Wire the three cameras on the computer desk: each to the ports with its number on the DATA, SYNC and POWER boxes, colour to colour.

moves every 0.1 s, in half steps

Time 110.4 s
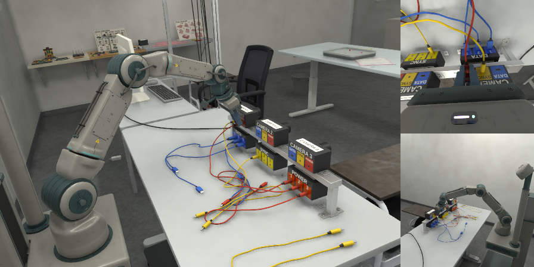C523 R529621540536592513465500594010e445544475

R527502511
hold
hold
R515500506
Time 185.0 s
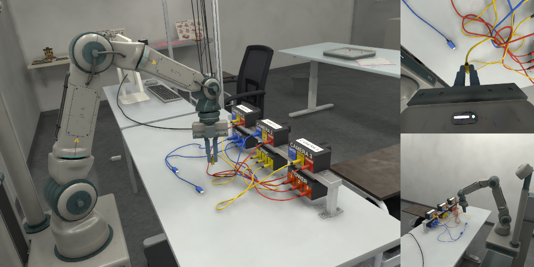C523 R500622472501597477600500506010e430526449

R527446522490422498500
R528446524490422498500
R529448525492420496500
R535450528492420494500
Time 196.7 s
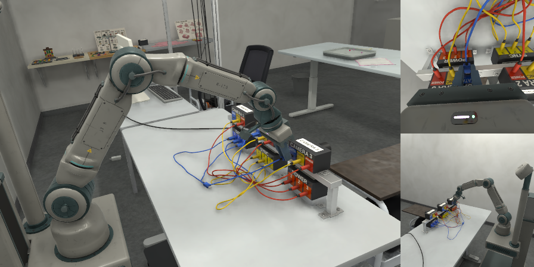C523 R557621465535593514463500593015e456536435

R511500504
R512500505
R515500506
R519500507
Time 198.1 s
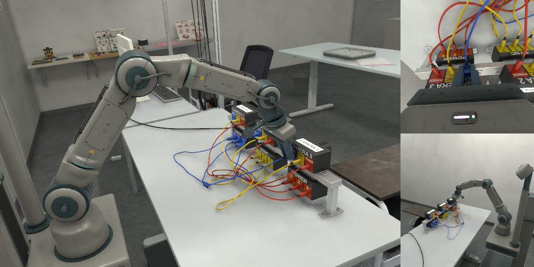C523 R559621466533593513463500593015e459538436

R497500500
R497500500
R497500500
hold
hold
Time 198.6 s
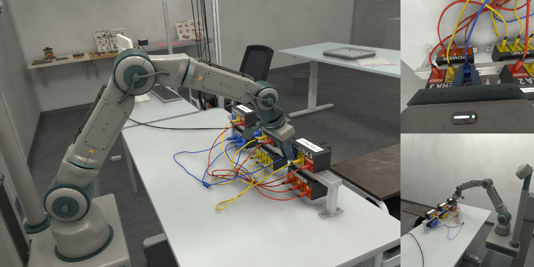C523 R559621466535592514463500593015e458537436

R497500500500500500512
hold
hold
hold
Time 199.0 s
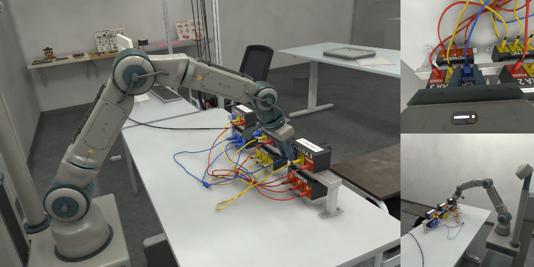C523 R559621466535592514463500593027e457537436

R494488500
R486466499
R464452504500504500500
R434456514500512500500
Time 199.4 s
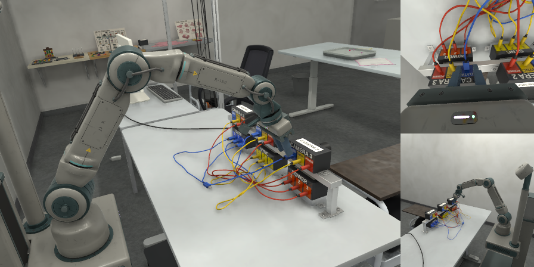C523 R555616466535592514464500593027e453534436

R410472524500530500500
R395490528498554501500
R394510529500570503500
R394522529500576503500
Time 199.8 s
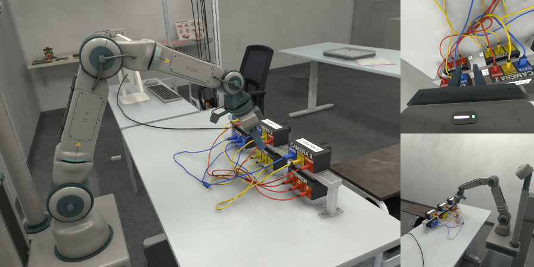C523 R535613471538593501496500600027e436526441

R399538526501578502500
R404552523500580500500
R406562522498580501500
R404560523500578503500
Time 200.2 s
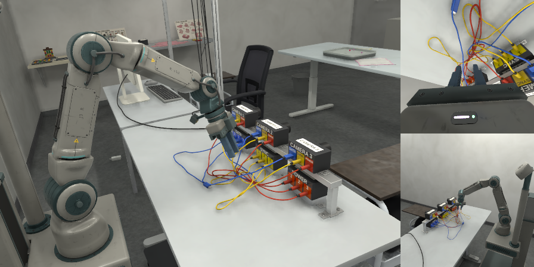C523 R518621475534592483543500590027e429525449

R401560526501570502500e494506534
R401562526501556502500
R417566523501538502500
R448564515
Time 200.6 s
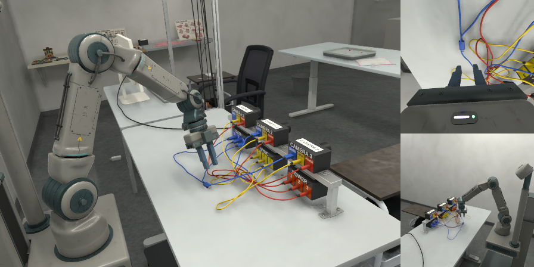C523 R496635481523593470579501561027e428527456

R474552506500506500500
R491534502
R498516501
R502506499
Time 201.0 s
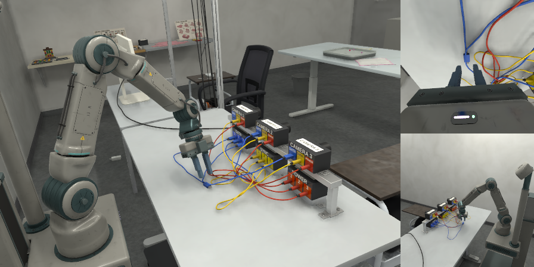C523 R493643482522593469581501559027e429529459

R502502499
hold
hold
R500500500
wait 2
R497500484
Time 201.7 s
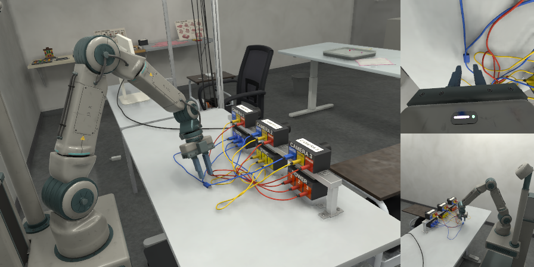C523 R493643482522593469580501559027e429529460

R497500469
R496500461
R496500461500502500500
R496500461
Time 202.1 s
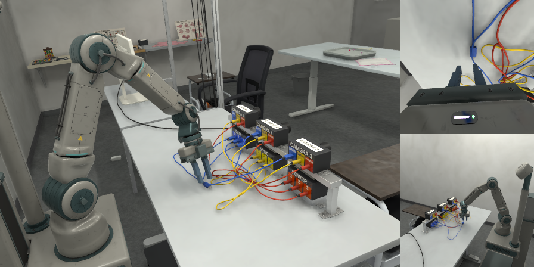C523 R492643474522593469581501559027e428527456

R496502461
R498512476
R498520491
R500524500
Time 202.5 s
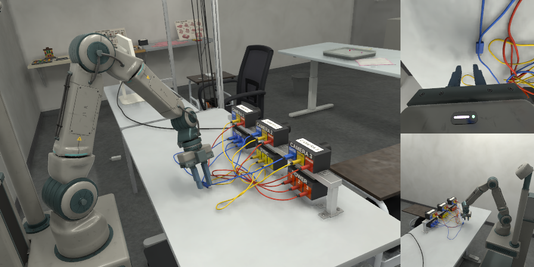C523 R491646470521593469581501559027e428527455

R501522502
R501520502
R501520502
R501518502
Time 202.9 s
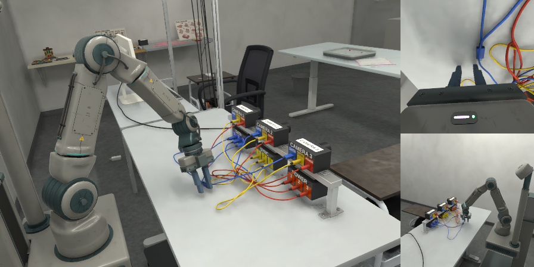C523 R492650470521593469581501559027e430528458

R504518502500500500504
R509512508
R517504514500500500507
R520500517
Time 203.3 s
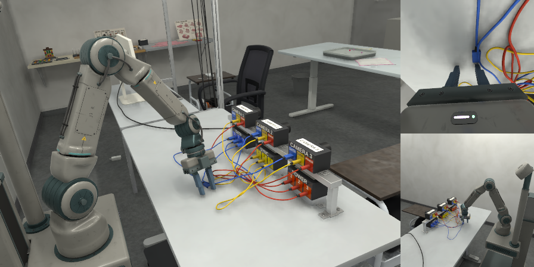C523 R494652472521593469581501559037e432530460

R521500519500500500506
R521500519
R520500517
R512500511
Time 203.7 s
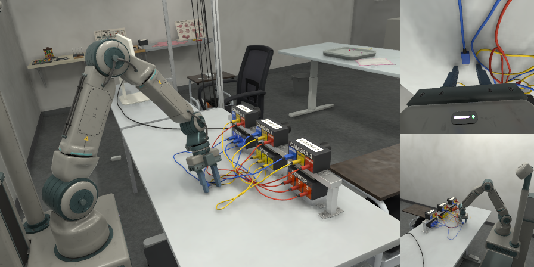C523 R498652476521593469581501559043e435532463

R505500506502500499495
R492500506
R485500513500500500495
R481500518
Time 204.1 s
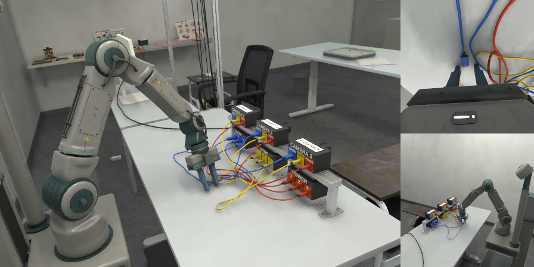C523 R496652478521593469581501559032e435532463

R481500518500500500495
R481500518
R481500518
R489500512
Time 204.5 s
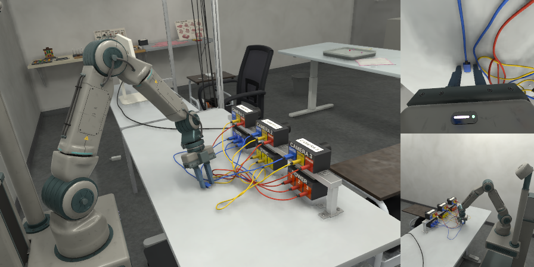C523 R493652482522593469581501559027e433532465

R495500504
hold
R500500500500500500473
hold
hold
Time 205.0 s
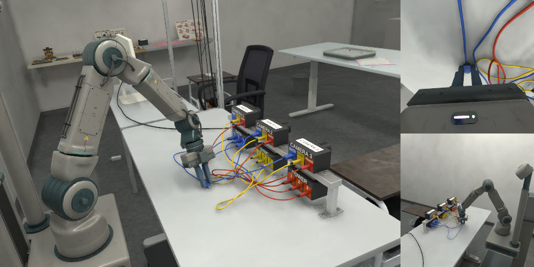C523 R493652482522593469581501559016e432532465

hold
hold
hold
R501476502
R502448509500498500500
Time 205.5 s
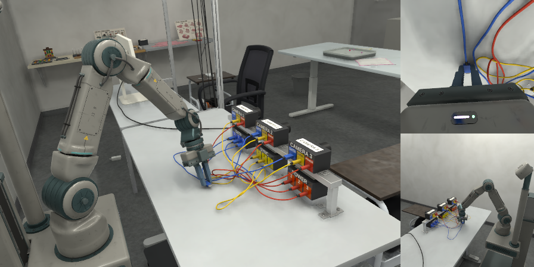C523 R493649482522593469581501559015e432532464

R510420533501490502500
R519410560501476502500
R528410586500454500500
R534418602500434500500
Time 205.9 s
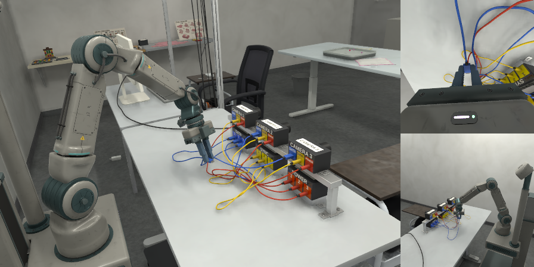C523 R497632496528593475565501576015e428528459

R537426612500424500500
R540430615500420500500
R541432617502420499500
R541438620502420499500
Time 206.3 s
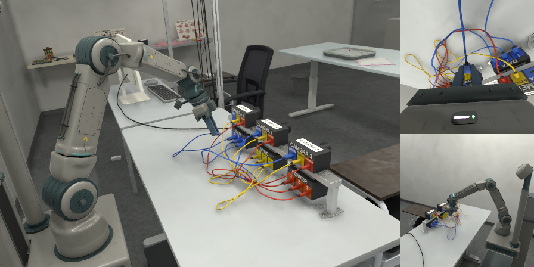C523 R505617519536593494515501599015e430529460

R542454624500420500500
R540474628500424500500
R538498628500440500500
R533516619502462499500
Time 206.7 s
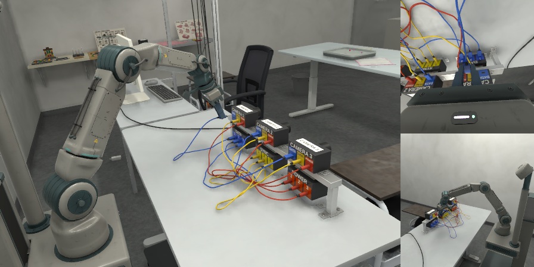C523 R513612542535593509471501596015e441537468

R523534593502482499500
R515542558
R508534528
R505522509
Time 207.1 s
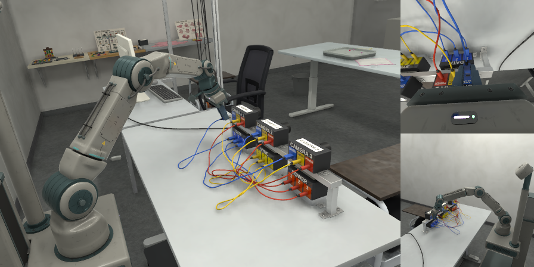C523 R516620556534593513464501593015e447547478

R504510502
R504506499
hold
hold
hold
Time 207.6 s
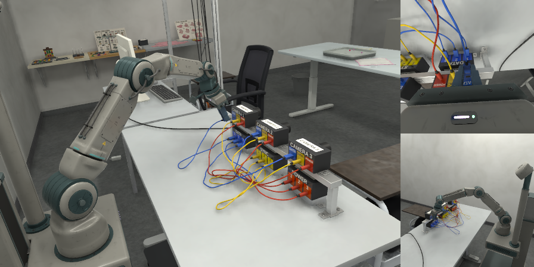C523 R517621556534593513464501593015e448548478

R510500502502498499500
R517502504
R518502506500498497500
R512500505
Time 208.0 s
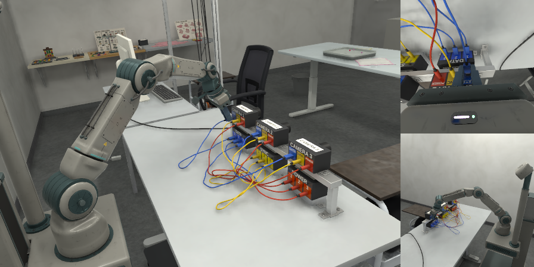C523 R520622557535593513463501593015e449549479

R510498505
R511500504
R511502504
R514502504
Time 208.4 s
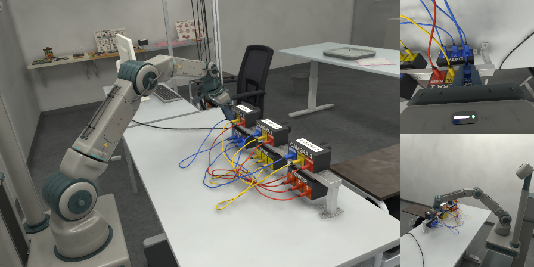C523 R521621558535593513463501593015e450551480

R518502506
R519502507
R522502508
R521502506
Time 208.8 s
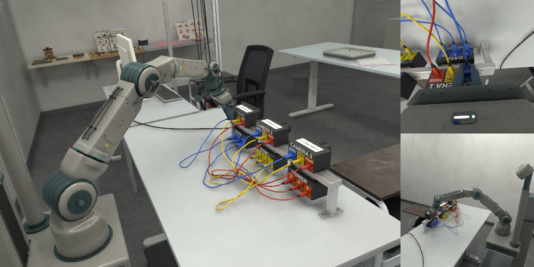C523 R522621559534593512463501593015e451553481

R521502506
hold
hold
R514502504
R508502501
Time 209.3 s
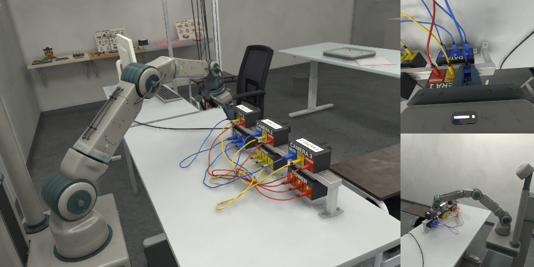C523 R522621559534593512463501593015e451553481

R503502500
R499500498
R497500497
R497500497
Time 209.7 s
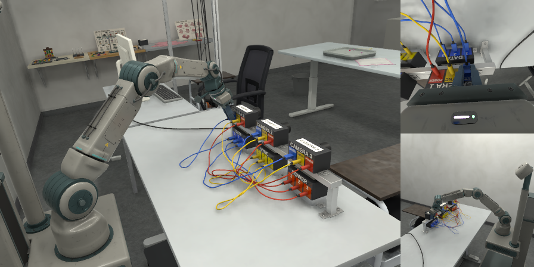C523 R522621558535593514463501593015e450551480

hold
hold
R500500500500500500500 B500500500
hold
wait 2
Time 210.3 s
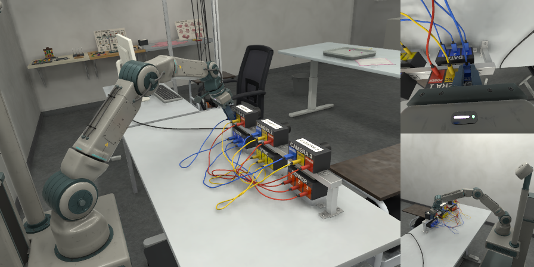C523 R522621558536592514462501593015e450551480

R500500497500500500512
R499500498
hold
hold
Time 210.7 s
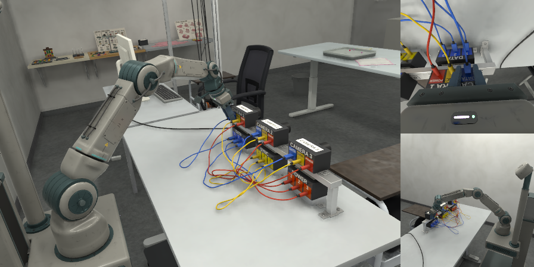C523 R522621558536592514462501593027e450551480

R497490497
R492470496
R477448491
R450434482
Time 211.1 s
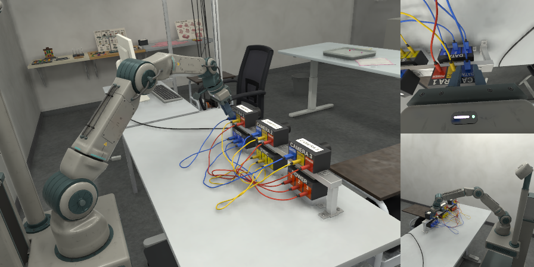C523 R520616558536592514462501593027e448549478

R423432468498500501513
R401444458
R388464454
R381478452
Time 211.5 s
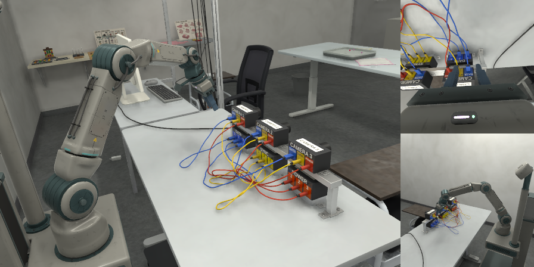C523 R501605550536592514462501593040e435535468

R381488452
R388494454
R400498459
R424500470
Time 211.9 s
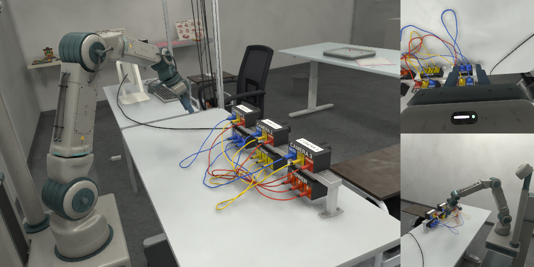C523 R478603541536592514462501593040e421525456

R452502480
R479502491
R495500497
hold
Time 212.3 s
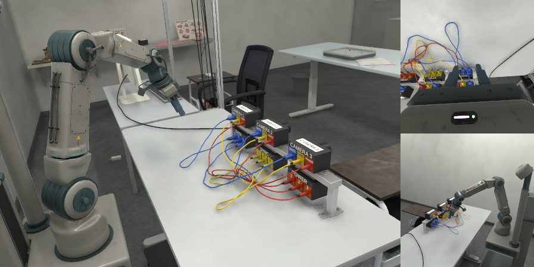C523 R472603538536592513462501593040e417524453

hold
R500500500
hold
hold
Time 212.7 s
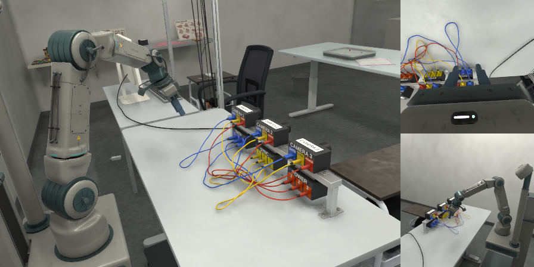C523 R472603538535593513462501593040e418524453

hold
hold
hold
hold
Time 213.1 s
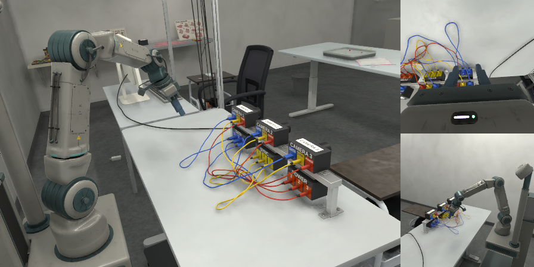C523 R472603538535593513462501593040e418524453

done
